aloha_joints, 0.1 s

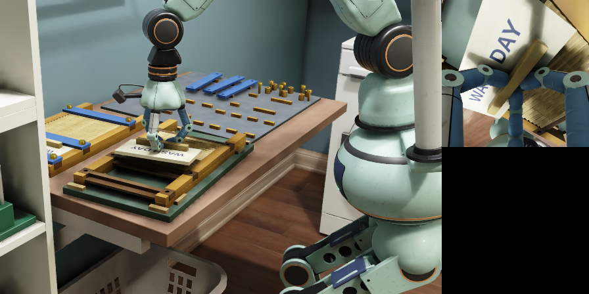R joints -24 26 102 -2 42 122, 427 210 69, -2 4 -100, -13 -99 -4, 14, tips 0 -17 132, 11 8 131, -12 7 131. Torso joints 186. Base. Camera 148 1351 550, 12 -92 -38, -99 -15 4
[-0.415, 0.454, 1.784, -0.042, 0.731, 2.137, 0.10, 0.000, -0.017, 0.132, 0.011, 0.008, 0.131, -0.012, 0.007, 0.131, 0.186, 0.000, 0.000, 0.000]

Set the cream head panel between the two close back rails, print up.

[-0.478, 0.527, 1.659, -0.043, 0.771, 2.320, 0.00, 0.000, -0.014, 0.130, 0.011, 0.005, 0.130, -0.012, 0.005, 0.131, 0.186, 0.000, 0.000, 0.000]
